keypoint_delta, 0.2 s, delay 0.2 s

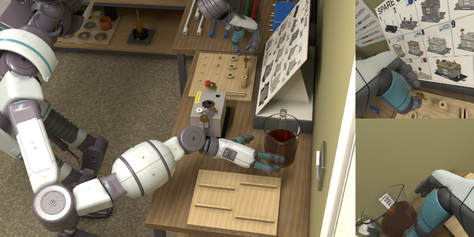R 180 1295 1171, 70 49 52, 60 0 -80, 116, tips 22 -11 153, 30 126 155, 6 126 154. L 158 1234 1620, 0 100 0, -88 0 -48, 21, tips 21 -37 153, 33 -78 154, 9 -79 155. Base. Camera 2238, -5 70 72, 100 7 0

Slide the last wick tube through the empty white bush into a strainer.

R500500499498501504503501497t500500500i500501500m500500500 L505511509497500498505500503t500500500i500499500m500500500 B500500500
